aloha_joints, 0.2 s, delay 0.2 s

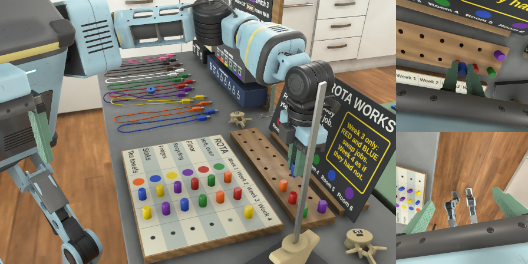R joints 151 27 -94 94 -64 97 -113, 492 -108 1043, 0 0 -100, 0 -100 0, 110. L joints -46 132 64 67 104 -78 76, 616 428 825, 0 0 -100, 87 -50 -1, 16. Torso joints 322. Base. Camera 917 -196 1307, -60 62 -51, 72 69 -1
[-0.796, 2.304, 1.123, 1.170, 1.813, -1.361, 1.328, 0.15, 2.639, 0.477, -1.645, 1.642, -1.118, 1.694, -1.965, 1.00, 0.322, 0.000, 0.000, 0.000]

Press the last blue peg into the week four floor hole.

[-0.750, 2.352, 1.146, 1.440, 1.783, -1.363, 1.642, 0.00, 2.639, 0.477, -1.645, 1.643, -1.118, 1.693, -1.965, 1.00, 0.322, 0.000, 0.000, 0.000]
